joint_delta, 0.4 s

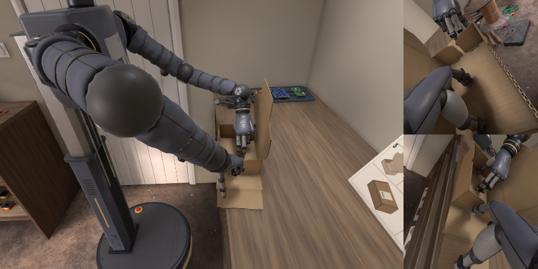R joints 94 50 -143 107 5 -4 59, 458 -199 895, 17 -2 -99, 36 93 4, 96, tips 15 -12 123, 24 106 124, 7 106 125, -10 40 66, -21 39 60. L joints 44 19 -58 71 77 -64 -59, 524 19 876, 1 -1 -100, 3 100 -1, 77, tips 16 -1 124, 24 -93 125, 6 -94 125, -10 -41 65, -21 -39 58. Torso joints 821. Base. Camera 398 -736 1439, -3 83 -55, 100 0 -5

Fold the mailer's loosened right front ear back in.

R530432463479565523552500t500500500i500500500m500500500r500500500l500500500 L486497504467518506458499t500500500i500501500m501501501r500500499l500500499 T499 B500500500
